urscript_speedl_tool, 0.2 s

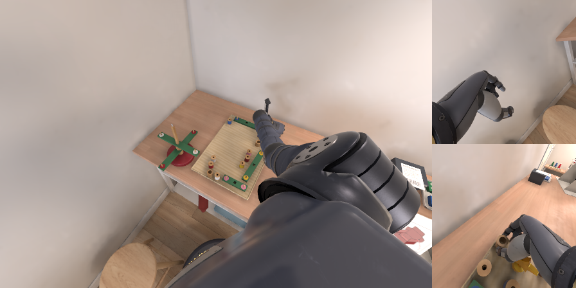R 340 743 636, 12 91 40, 96 0 -29, 11, tips 15 28 124, 15 65 126, 6 43 69, -9 40 62, -21 40 55. L -497 524 -111, -16 97 20, 62 26 -74, 26, tips 15 -18 124, 15 -75 126, 7 -44 74, -10 -40 66, -22 -39 60. Base. Head -40 54. Camera 781, 0 81 59, 100 0 0

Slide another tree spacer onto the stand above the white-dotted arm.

speedl(in_tool([0.053, -0.051, -0.097, 0.07, 0.00, -0.16]), a=5) # right
rq_move(255) # right
set_thumb([0.000, 0.000, 0.000]) # right
set_index([0.000, 0.000, 0.000]) # right
set_middle([0.000, 0.001, -0.013]) # right
set_ring([0.000, 0.000, -0.012]) # right
set_little([0.000, 0.003, -0.007]) # right
speedl(in_tool([0.000, 0.000, 0.000, 0.00, 0.00, 0.00]), a=5) # left
rq_move(185) # left
set_thumb([0.000, 0.000, 0.000]) # left
set_index([0.000, 0.000, 0.000]) # left
set_middle([0.000, 0.000, 0.000]) # left
set_ring([0.000, 0.000, 0.000]) # left
set_little([0.000, 0.000, 0.000]) # left
set_base([0.000, 0.000, 0.00])
set_head([0.00, 0.00])
